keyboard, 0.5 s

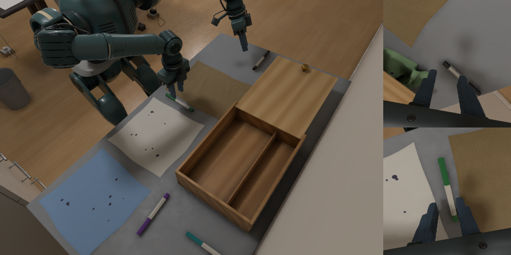R -95 669 659, 0 100 1, 65 0 76, 29. L 174 634 864, 30 93 -22, 13 19 97, 34. Base. Camera 739, -5 80 59, 100 6 0

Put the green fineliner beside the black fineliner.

R> d1 f14 w2 q1 x3 L> d26 f9 w9 q17 j6 x4
